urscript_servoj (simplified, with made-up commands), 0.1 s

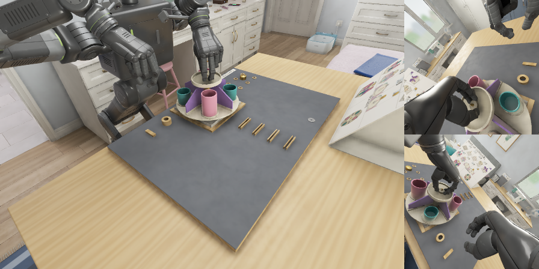R joints 136 75 -100 133 -83 73 -143, 367 -202 1076, 0 0 -100, 91 41 0, 15, tips 15 32 124, 24 62 125, 7 62 126, -10 41 66, -21 39 59. L joints 140 17 -114 116 88 -52 72, 413 -7 1025, 2 3 -100, -86 50 0, 15, tips 15 -29 124, 24 -58 125, 6 -60 126, -10 -43 56, -22 -42 51. Torso joints 235. Base. Camera 839 -500 1341, -51 55 -66, 76 65 -5
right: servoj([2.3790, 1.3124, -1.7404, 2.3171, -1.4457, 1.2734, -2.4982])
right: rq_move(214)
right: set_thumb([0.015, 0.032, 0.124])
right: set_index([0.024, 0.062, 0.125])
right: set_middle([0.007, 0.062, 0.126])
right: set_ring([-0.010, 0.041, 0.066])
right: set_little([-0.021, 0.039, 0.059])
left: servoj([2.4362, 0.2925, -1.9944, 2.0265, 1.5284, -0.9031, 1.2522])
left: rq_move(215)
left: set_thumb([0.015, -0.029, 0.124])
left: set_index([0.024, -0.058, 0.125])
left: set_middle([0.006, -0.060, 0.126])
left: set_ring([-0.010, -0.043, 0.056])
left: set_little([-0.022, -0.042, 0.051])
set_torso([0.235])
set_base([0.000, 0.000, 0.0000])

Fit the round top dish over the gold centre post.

right: servoj([2.3792, 1.3132, -1.7402, 2.3170, -1.4456, 1.2734, -2.4990])
right: rq_move(213)
right: set_thumb([0.015, 0.031, 0.124])
right: set_middle([0.007, 0.062, 0.125])
right: set_little([-0.021, 0.040, 0.058])
left: servoj([2.4309, 0.2905, -1.9983, 2.0306, 1.5157, -0.9003, 1.2629])
left: rq_move(254)
left: set_thumb([0.016, -0.044, 0.120])
left: set_index([0.023, -0.052, 0.123])
left: set_middle([0.005, -0.052, 0.123])
left: set_ring([-0.010, -0.042, 0.056])
left: set_little([-0.021, -0.041, 0.052])
set_base([0.000, 0.000, -0.0005])
